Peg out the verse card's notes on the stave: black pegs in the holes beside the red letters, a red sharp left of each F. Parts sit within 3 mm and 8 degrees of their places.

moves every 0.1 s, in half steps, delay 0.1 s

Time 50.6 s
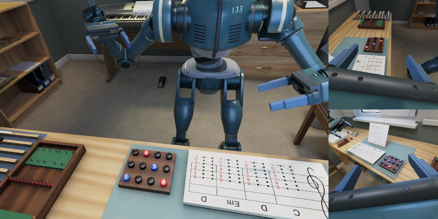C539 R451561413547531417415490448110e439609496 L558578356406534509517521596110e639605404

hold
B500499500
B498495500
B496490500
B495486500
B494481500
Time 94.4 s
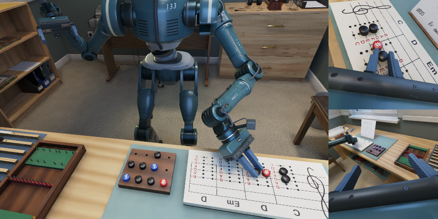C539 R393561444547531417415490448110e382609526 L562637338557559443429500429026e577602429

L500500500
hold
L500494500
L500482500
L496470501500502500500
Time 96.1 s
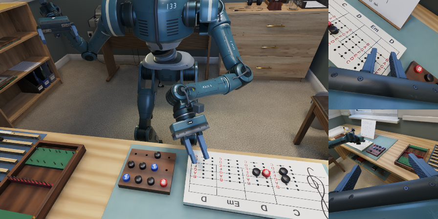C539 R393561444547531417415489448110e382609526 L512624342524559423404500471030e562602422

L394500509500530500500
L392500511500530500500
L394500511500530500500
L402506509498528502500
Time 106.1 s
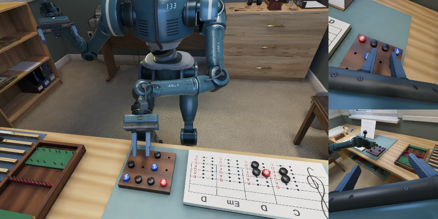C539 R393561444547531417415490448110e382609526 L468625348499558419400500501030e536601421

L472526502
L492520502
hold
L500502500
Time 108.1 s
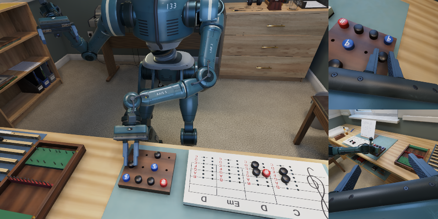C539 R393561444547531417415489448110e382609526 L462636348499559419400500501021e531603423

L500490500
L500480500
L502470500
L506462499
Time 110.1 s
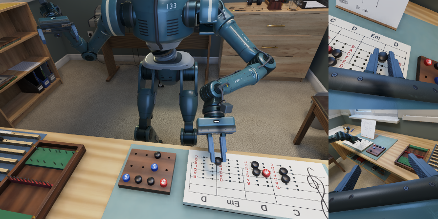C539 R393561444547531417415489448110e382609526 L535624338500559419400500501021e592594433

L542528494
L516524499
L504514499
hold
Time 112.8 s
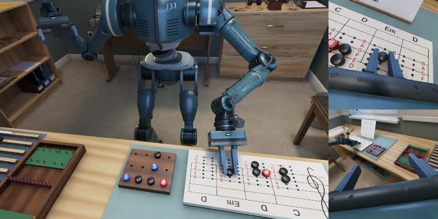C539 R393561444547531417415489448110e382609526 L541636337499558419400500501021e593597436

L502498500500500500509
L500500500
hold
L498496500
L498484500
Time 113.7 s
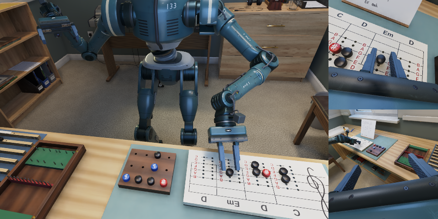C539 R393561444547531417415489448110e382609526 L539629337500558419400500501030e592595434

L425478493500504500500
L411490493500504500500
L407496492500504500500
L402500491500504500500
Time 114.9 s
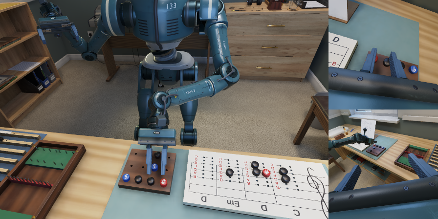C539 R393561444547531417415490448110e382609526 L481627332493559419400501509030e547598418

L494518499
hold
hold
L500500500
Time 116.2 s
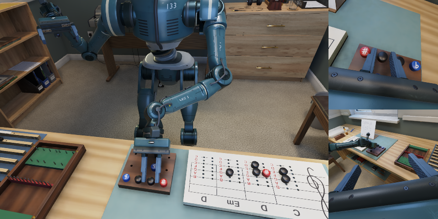C539 R393561444547531417415489448110e382609526 L479636332492559419400500510030e545600420

hold
L500500500500500500470
hold
hold
hold
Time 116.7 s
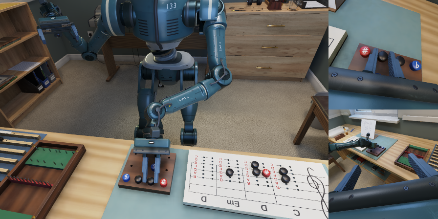C539 R393561444547531417415489448110e382609526 L479636332492559419400500510022e545600420

L500498500
L500488500
L500476500
L502466500
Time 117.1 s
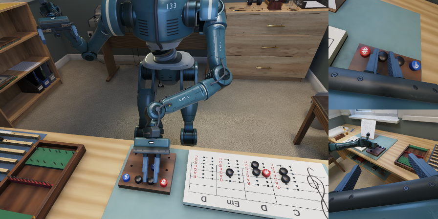C539 R393561444547531417415489448110e382609526 L479635332492559419400500510021e545600419

L508462500
L527462505
L549464509
L572476514
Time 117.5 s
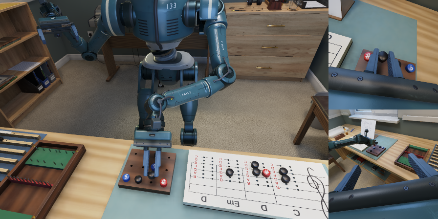C539 R393561444547531417415490448110e382609526 L483626333492559419400500510021e552598418

L591488516
L600496519
L602500520
L604502520
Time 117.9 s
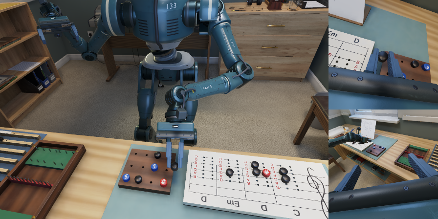C539 R393561444547531417415490448110e382609526 L504624337492559419400500510021e573598424

L606502518
L606500518
L602500518e579482549
L593508518
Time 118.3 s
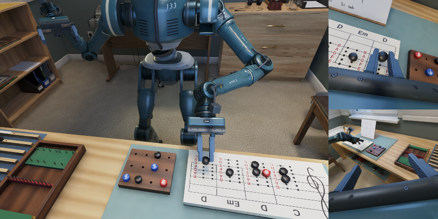C539 R393561444547531417415490448110e382609526 L527624341492559419400500510021e593594434

L578516515
L551522508
L519524504
L504516501
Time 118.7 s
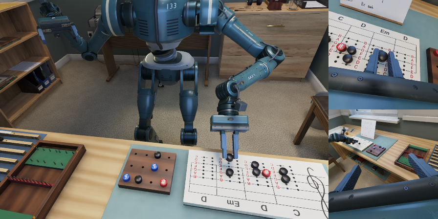C539 R393561444547531417415489448110e382609526 L542628344492559419400500510021e600592440

L502506500
hold
hold
L500506500
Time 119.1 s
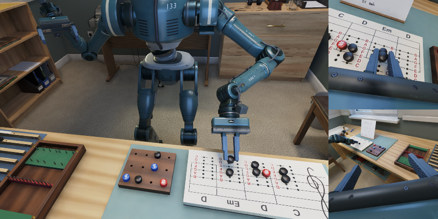C539 R393561444547531417415489448110e382609526 L542629344492559419400500510021e600592441

L500514498500498500500
L502520498
L502522500
L498522500
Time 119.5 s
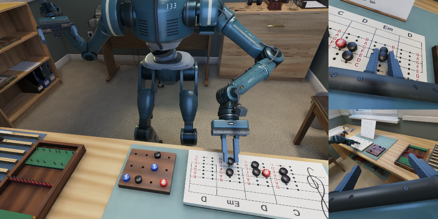C539 R393561444547531417415489448110e382609526 L542632344493559419400500509021e600594441

L498522500
L498530502
L500540502
L500548502
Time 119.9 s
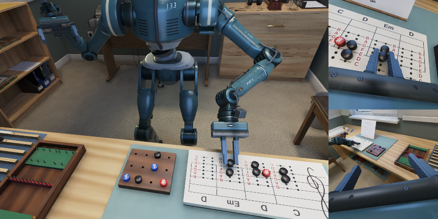C539 R393560444547530417415489448110e382609526 L542633344493556418400501509021e599595442

L501552504
L499552506
hold
L502518502
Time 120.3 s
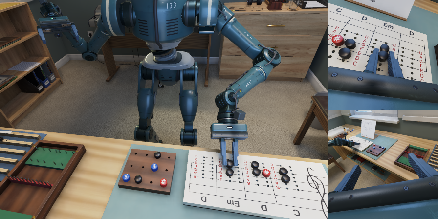C539 R393561444547531417415490448110e382609526 L542637344493556418400500509021e599596442

L502512500
L502504500
L502498500
L502496500
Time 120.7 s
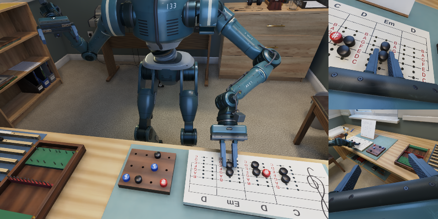C539 R393561444547531417415490448110e382609526 L542637344493558419400500509021e599595441

hold
hold
L502496500500500500510
L502496500500500500509
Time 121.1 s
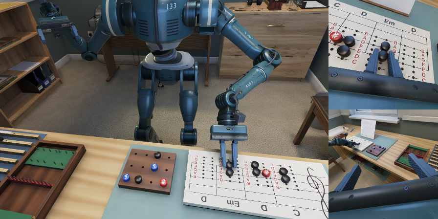C539 R393561444547531417415489448110e382609526 L542637344493559420400500509024e599595441

hold
hold
L500494500
L500484502
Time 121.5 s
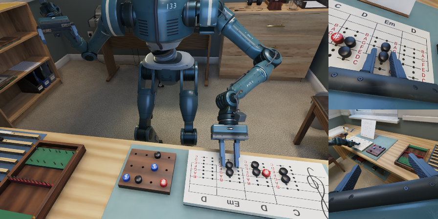C539 R393561444547531417415489448110e382609526 L542636344493559420400500509030e599595441

L494472499
L483460495
L464458491500502500500
L442470485500504500500
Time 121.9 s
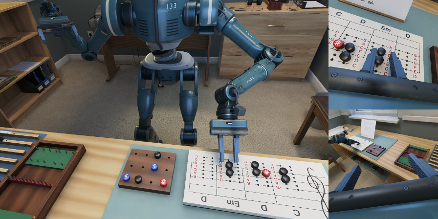C539 R393561444547531417415489448110e382609526 L538628343492559420400500510030e598593438

L423482481500504500500
L410492477500504500500
L403498475500504500500
L399500475500506500500
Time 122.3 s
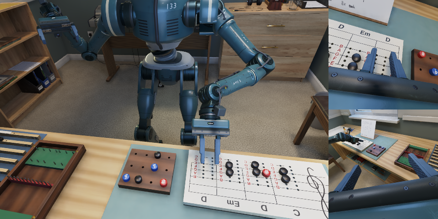C539 R393561444547531417415489448110e382609526 L519625338490559420401500513030e584597428

L401500475
L399500475498504500500
L406504478498506500500
L418510480500506500500
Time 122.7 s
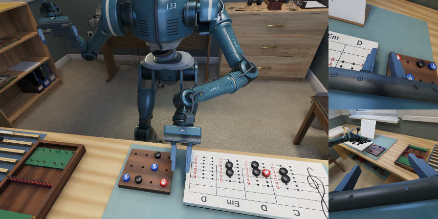C539 R393561444547531417415489448110e382609526 L497626333487559420401500517030e565598421

L444516485
L472522493
L492520500
hold
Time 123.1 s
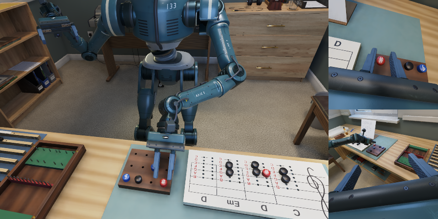C539 R393561444547531417415489448110e382609526 L489630331486559420402500518030e557598419

hold
hold
L500508498
L500514498
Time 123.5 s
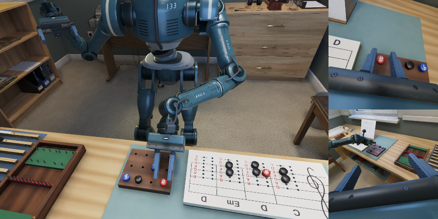C539 R393561444547531417415489448110e382609526 L489631330486559420402500518030e557599419

L500520500500502500500
L500522500
L500520500
L498514500
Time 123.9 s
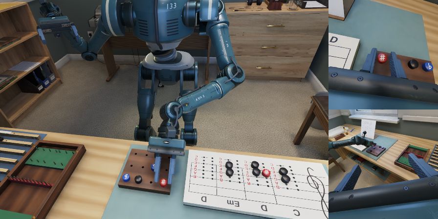C539 R393561444547531417415489448110e382609526 L489635330485559420402500519030e557600420

L500510500
L500506500
hold
hold
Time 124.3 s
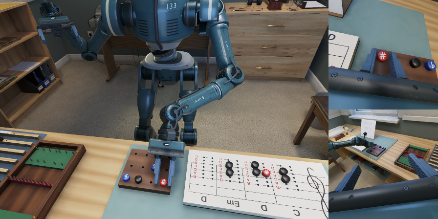C539 R393561444547531417415489448110e382609526 L489637330485559420402500519030e556600420

L502500500500500500470
hold
hold
hold
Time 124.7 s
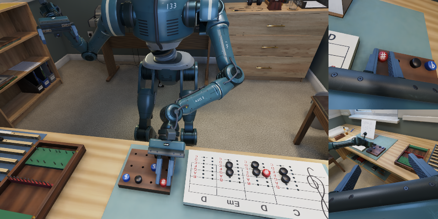C539 R393561444547531417415489448110e382609526 L489637330485559420402500519021e556600420

L500498500
L500490500
L500478500
L502466502
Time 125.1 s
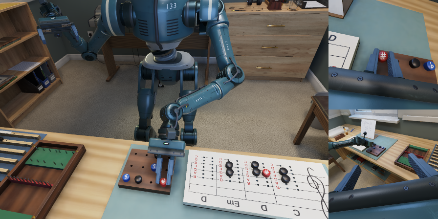C539 R393561444547531417415489448110e382609526 L489634330485559420402500519021e557600420

L509460502
L528460509e531496504
L552468516
L576482524500498500500
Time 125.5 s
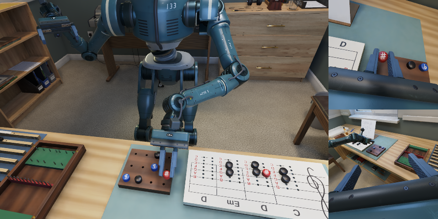C539 R393561444547531417415489448110e382609526 L495626333485559420402500519021e564598421

L591492529
L598498533
L600502531
L593506528
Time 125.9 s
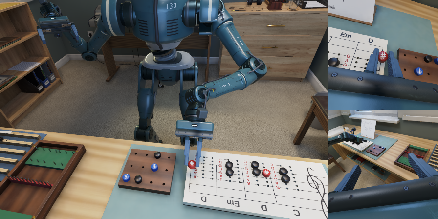C539 R393561444547531417415490448110e382609526 L517625339486559420402500518021e584597429

L576510524
L548516515
L522522508
hold
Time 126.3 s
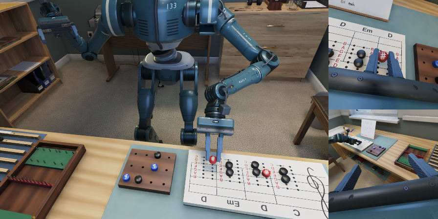C539 R393561444547531417415490448110e382609526 L528628343485559420402500518021e594595435

L502506500
hold
hold
L500506498
L500514498
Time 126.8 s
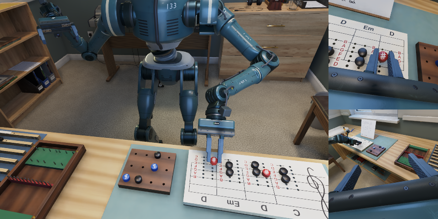C539 R393561444547531417415489448110e382609526 L529630343486559420402500518021e594595436

L500520500
L500522500
L500524500
L500524502
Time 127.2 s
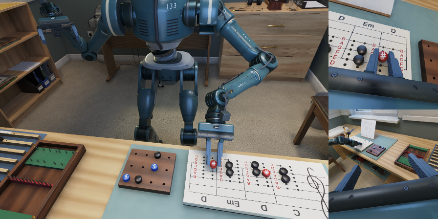C539 R393561444547531417415489448110e382609526 L529634343486558420402500518021e593597436

L500528502
L500536502
L500530500
L502528502
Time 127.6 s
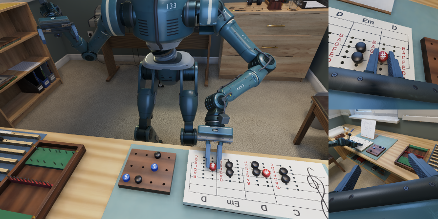C539 R393561444547531417415489448110e382609526 L528637343485557419402500518021e592598437

L502528502
hold
L502522502506498499500
L502514500
L502506500
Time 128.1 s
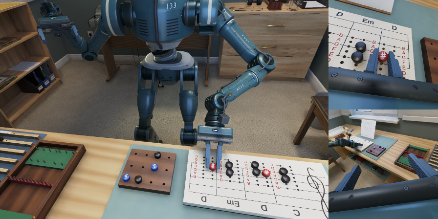C539 R393561444547531417415489448110e382609526 L528637343485557419402500518021e592598437

L500500500
hold
hold
L500500500500500500510
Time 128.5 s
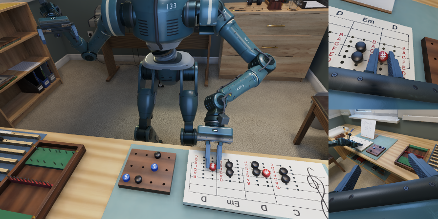C539 R393561444547531417415490448110e382609526 L528637343486558420402500517021e592598437

L500500500500500500509
hold
hold
L500496500
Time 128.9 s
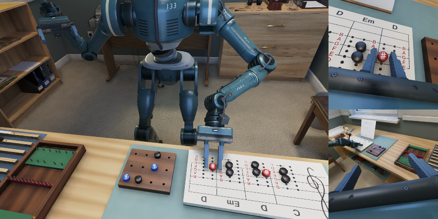C539 R393561444547531417415489448110e382609526 L528637343486558420401500517030e592598437

L500488500
L500476500
L492464502500496500500
L483458505500488500500
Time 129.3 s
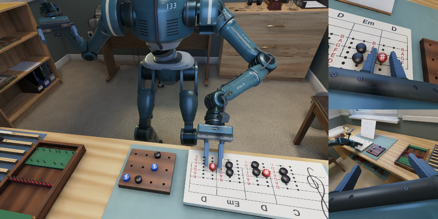C539 R393561444547531417415489448110e382609526 L528633343487558420401500517030e592596436

L469466508502480500500
L461476510500476500500
L454484513500472500500
L450492514500468500500
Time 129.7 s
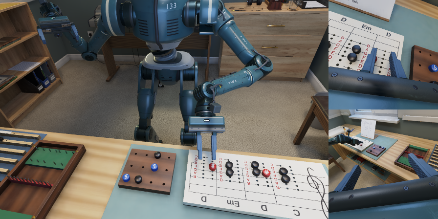C539 R393561444547531417415489448110e382609526 L521626345499559419400500501030e582600430

L448498515500466500500
L444500517502464500500
L442500518502464500500
L442500518500464500500
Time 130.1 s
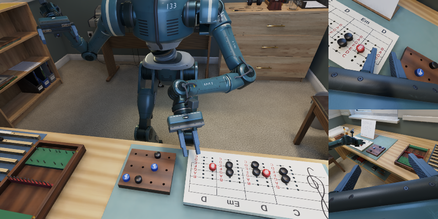C539 R393561444547531417415489448110e382609526 L509625349520559422403500475030e562604424

L445502519500464500500
L445500519500466500500
L443500520500466500500
L443502520500466502500
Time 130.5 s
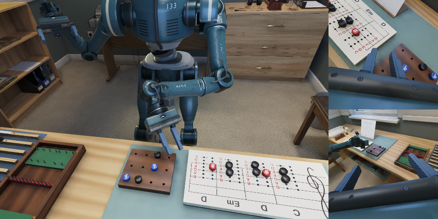C539 R393561444547531417415489448110e382609526 L497625353540559430414500450030e539603422

L449508518500468502500
L458514516502474500500
L472518512500482500500
L487520505500492500500
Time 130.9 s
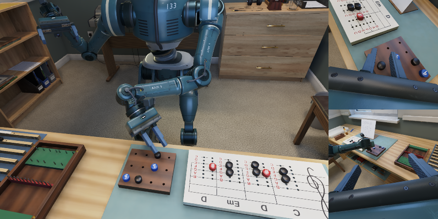C539 R393561444547531417415489448110e382609526 L486627357555560442427500432030e521599424

L496514501
hold
hold
hold
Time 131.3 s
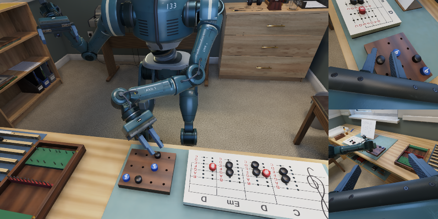C539 R393561444547531417415489448110e382609526 L485630357556560443428500430030e520599425

L502508500
L502516500500498500500
L502522500
L500522500
